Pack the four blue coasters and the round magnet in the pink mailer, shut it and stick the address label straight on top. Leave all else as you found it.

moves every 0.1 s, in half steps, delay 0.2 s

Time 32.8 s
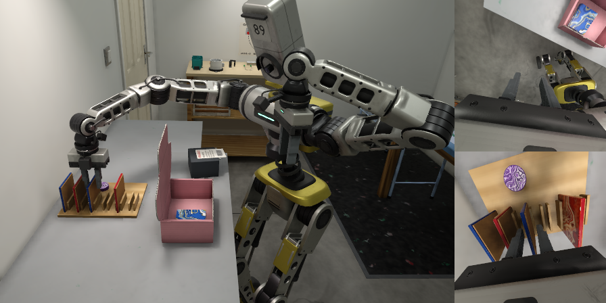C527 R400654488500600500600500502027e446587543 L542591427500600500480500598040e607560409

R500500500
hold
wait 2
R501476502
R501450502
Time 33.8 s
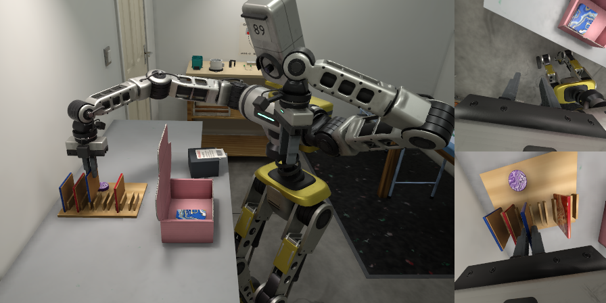C527 R400641488500600500600500502008e446583544 L542591427500600500480500598040e607560409

R536412520500488500500
R564430536500478500500
R585438550502472499500
R597442556502466499500
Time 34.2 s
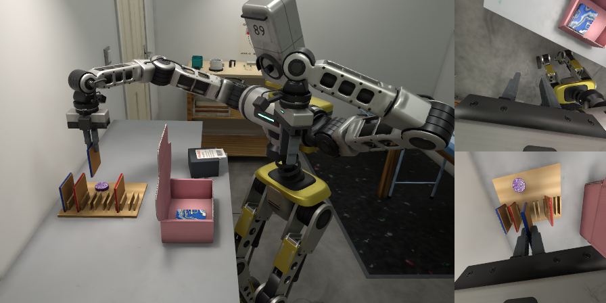C527 R406620491500600500600500508008e449571546 L542591427500600500480500598040e607560409

R603444557502464499500
R604444558500464497500e522476587
R606446557500464497500e525480577
R609448554502462499500e525488567
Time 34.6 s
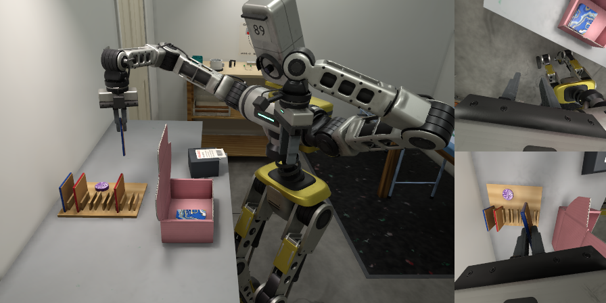C527 R427607503499600500594501533008e451563568 L542591427500600500480500598040e607560409

R615460542502454499500e520494551
R622474526500444497500e516492533
R625490511500438497500e511490514
R623504495499434498500e506486495
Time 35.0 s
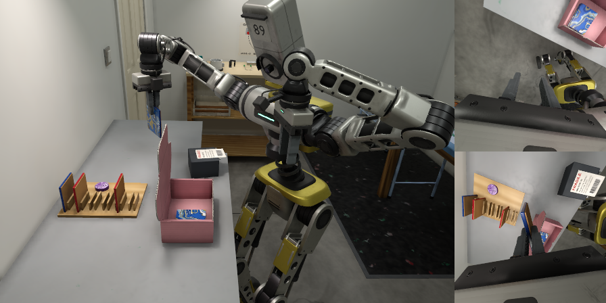C527 R451597513499600500579501561008e456560582 L542591427500600500480500598040e607560409

R601528464496436501500e497486467
R573552430491444502500e487490441
R544570407486452501500e479502425
R527578395483458501500e476512417
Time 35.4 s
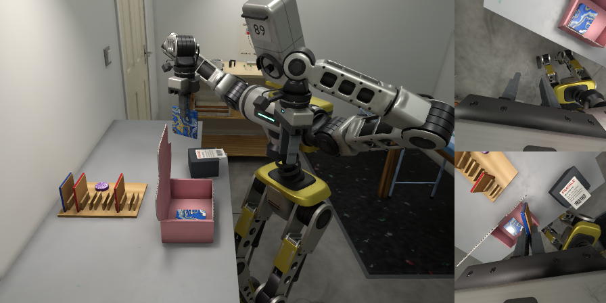C527 R475601509498600498542503591008e458557581 L542591428500600500480500598040e607560409

R517582392481462502500e478520413
R514582392480466503500
R508588407470472503500
R504592428457478503500
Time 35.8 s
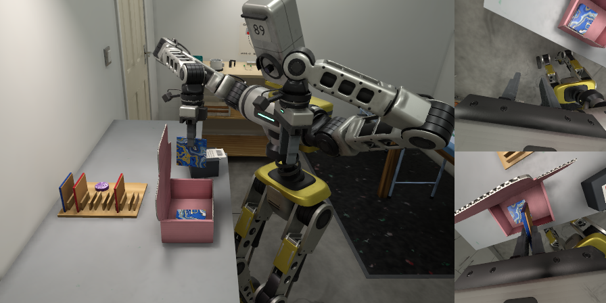C527 R481617487499599486513514598008e453559564 L542591427500600500480500598040e607560409

R499588457448486502500
R496578478444494500500
R498560491452498497500
R500544497465498497500
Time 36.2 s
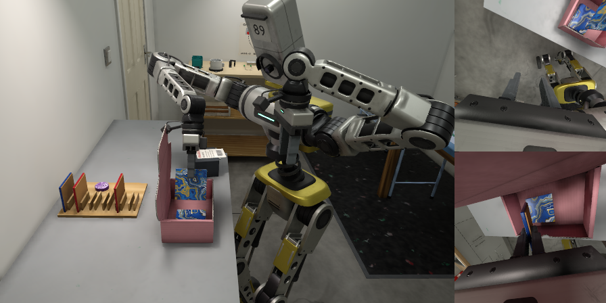C527 R481637474500589455499545589008e448570559 L542591427500600500480500598040e607560409

R500526500479500499500e495536529
hold
hold
hold
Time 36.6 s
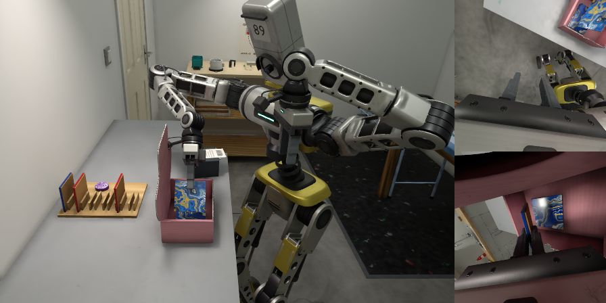C527 R481645473501577436499564577008e445583568 L542591427500600500480500598040e607560409

R500512497
R499526496
R499532496
R499532496
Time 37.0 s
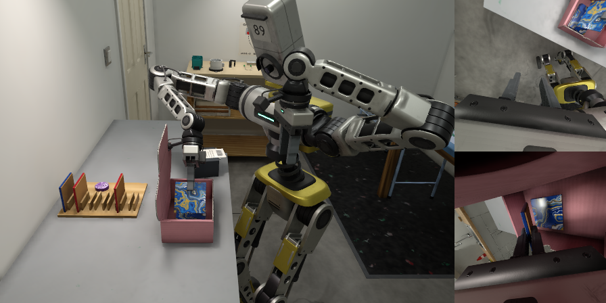C527 R481647473501577436499564577008e445584568 L542591427500600500480500598040e607560409

R500530497
R499528498500500500518
R500516500
R500506500
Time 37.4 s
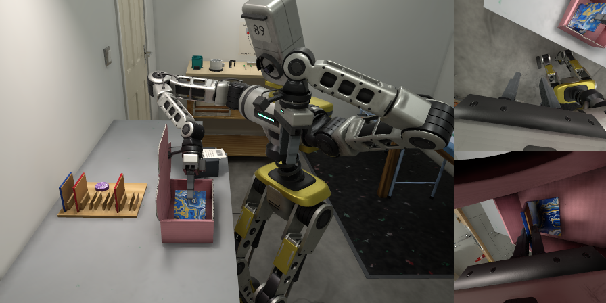C527 R480653472501577436499564577010e444589566 L542591427500600500480500598040e607560409

hold
R500500500500500500530
hold
R500502500500500500530
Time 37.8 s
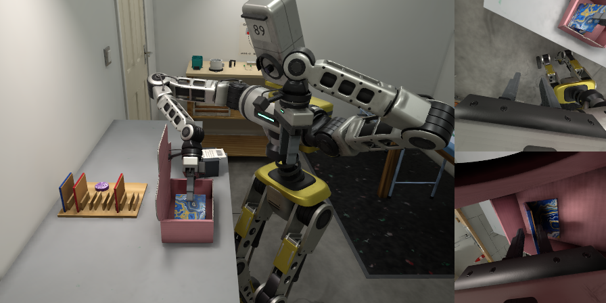C527 R480655472501577436499564577041e444591566 L542591427500600500480500598040e607560409

R498504501
R500506503500500500525
R500504503
R501504504
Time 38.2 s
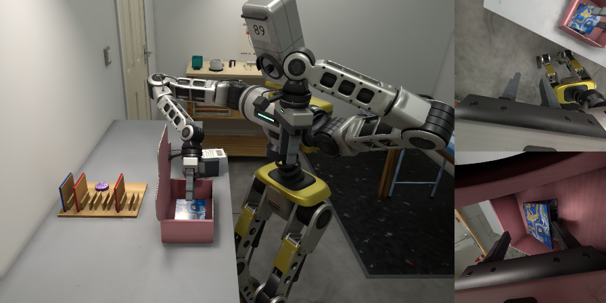C527 R480656472501577436499564577100e444591566 L542591427500600500480500598040e607560409

hold
hold
hold
R499504506511500501500
R500504513521500501492
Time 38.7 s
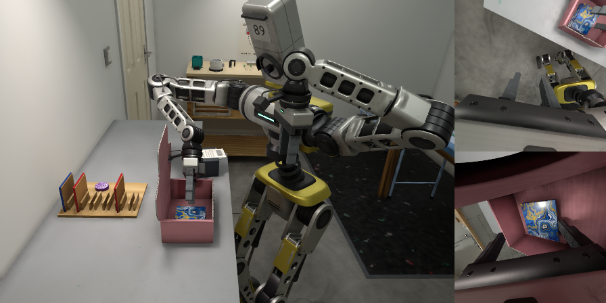C527 R480656473501577436499564577110e444592567 L542591427500600500480500598040e607560409

R500494516526500500500e503450472
R500480516528500501472
R500452516528500501500
R502426516531500501479
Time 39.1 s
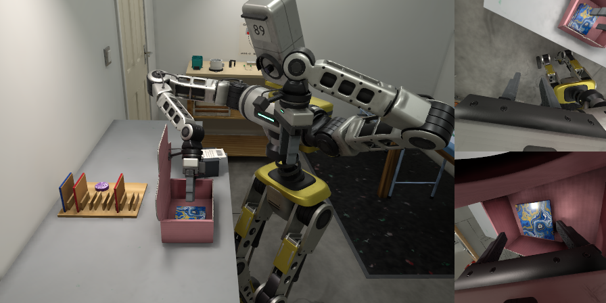C527 R480656475501584446499554584102e444586562 L542591427500600500480500598040e607560409

R509408524544500501500
R518394532554500501491
R524382534550500499500
R527376535540498499506e537434476
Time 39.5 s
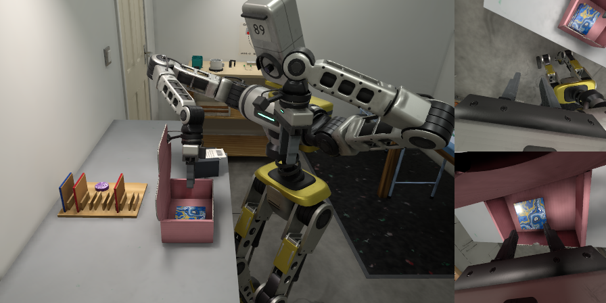C527 R481642479500595470498530595053e448570557 L542591427500600500480500598040e607560409

R522378534524494499500e534444501
R513386536510486500500e524460527
R491410553503470500500e505486555
R470436572500454500496e494510576
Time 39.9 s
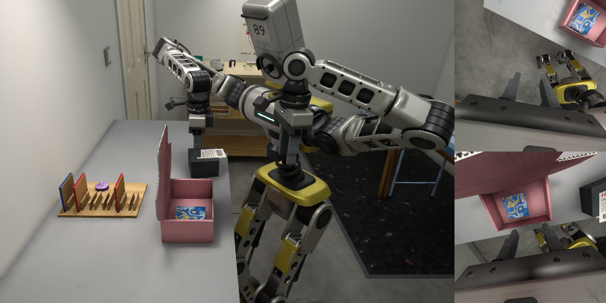C527 R486615487500600499496501600050e456555553 L542591427500600500480500598040e607560409

R457458585500446500500e487528587
R452468588500442500496e489538587
R450474588500440500500e494542583
R450474588501440502500e499544580
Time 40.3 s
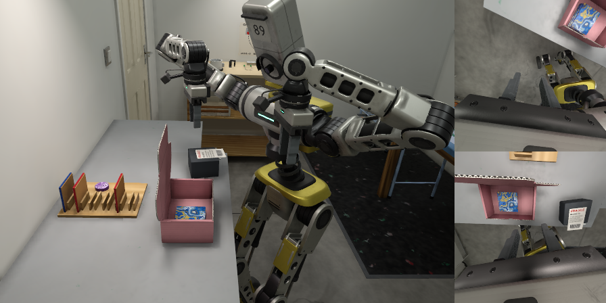C527 R481600501500600500466501594046e455556568 L542591427500600500480500598040e607560409

R450474588501440502500e504544573
R451476584501442502497e509542567
R460482569503454500500e512530554
R471486551501466502500e518510542
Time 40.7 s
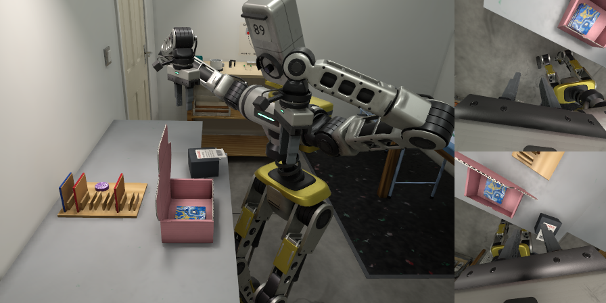C527 R471593520500600499428501569043e455565586 L542591427500600500480500598040e607560409

R484494525500482500500e515500526
hold
R497500500
hold
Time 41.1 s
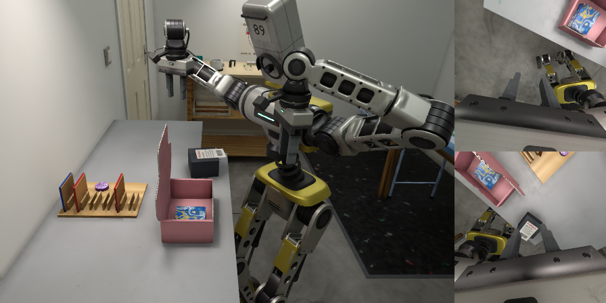C527 R465590532500600499412501547040e458569595 L542591427500600500480500598040e607560409

B500500501
B500500509
B500500523
L502500499 B500500540
